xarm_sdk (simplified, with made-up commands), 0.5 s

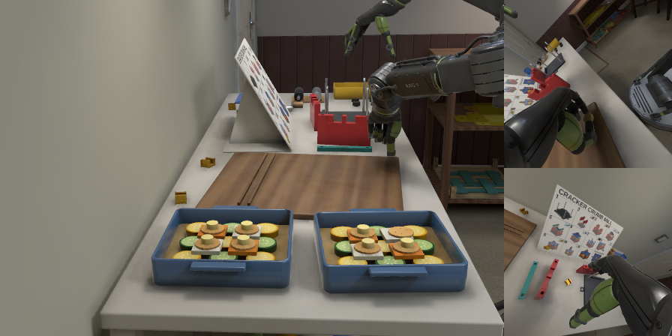R 421 71 1117, 0 0 -100, 100 0 0, 96, tips 15 -12 123, 21 106 124, 4 106 125, -13 107 122, -28 104 102. L 296 279 909, 0 -1 -100, -29 96 0, 6, tips 18 -32 106, 18 -62 108, 7 -43 68, -10 -41 60, -21 -40 54. Base. Camera -110 1729 1367, 45 -84 -31, -88 -47 -2
right.set_servo_cartesian([420.7, 70.6, 1116.8, -179.9, 0.1, 90.0])
right.set_gripper_position(850)
right.move_thumb(15.0, -12.0, 123.1)
right.move_index(21.1, 105.6, 124.2)
right.move_middle(4.0, 106.3, 125.3)
right.move_ring(-12.5, 106.7, 121.6)
right.move_little(-28.1, 104.4, 102.2)
left.set_servo_cartesian([295.8, 278.7, 909.3, -179.7, -0.3, -162.9])
left.set_gripper_position(51)
left.move_thumb(17.6, -31.6, 106.0)
left.move_index(17.9, -61.6, 107.8)
left.move_middle(6.7, -43.2, 67.5)
left.move_ring(-9.9, -41.0, 59.8)
left.move_little(-21.4, -40.3, 54.2)
base.move(0.0, 0.0, 0.0)

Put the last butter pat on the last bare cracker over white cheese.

right.set_servo_cartesian([420.5, 70.5, 1116.9, -180.0, 0.0, 90.0])
right.move_thumb(14.9, -12.0, 123.1)
left.set_servo_cartesian([276.5, 337.8, 947.7, -179.6, -0.2, -152.6])
left.set_gripper_position(30)
left.move_thumb(17.6, -32.0, 105.2)
left.move_index(17.9, -57.6, 105.8)
left.move_middle(6.7, -44.1, 66.3)
left.move_ring(-10.0, -40.8, 60.1)
left.move_little(-21.1, -39.8, 54.5)
